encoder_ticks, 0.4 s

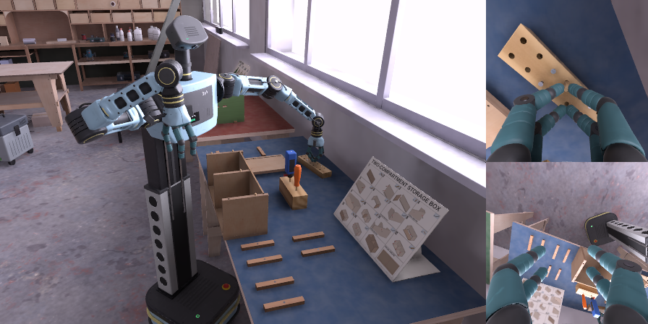R joints 127 81 -93 111 -72 115 54, 373 -370 1321, 6 3 -100, -94 34 -4, 60, tips 19 -38 131, 19 38 131, -19 38 131, -19 -39 131. L joints 76 71 -123 51 -61 52 -14, 390 626 911, 1 0 -100, 97 24 1, 4, tips 19 9 131, 19 -11 131, -19 -7 131, -19 5 131. Torso joints 859. Base. Camera 1064 -1057 1735, -51 75 -43, 83 56 -1
3497,2975,985,3311,1232,3358,2662,60,19,-38,131,19,38,131,-19,38,131,-19,-39,131,2915,2851,654,2634,1350,2641,1893,4,19,9,131,19,-11,131,-19,-7,131,-19,5,131,859,0,0,2048

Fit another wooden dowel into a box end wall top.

3496,2975,985,3311,1231,3358,2661,59,19,-38,131,19,38,131,-19,38,131,-19,-39,131,3078,2953,690,2805,1224,2778,1893,0,19,5,129,19,-5,129,-19,-2,128,-19,-1,128,859,0,0,2048
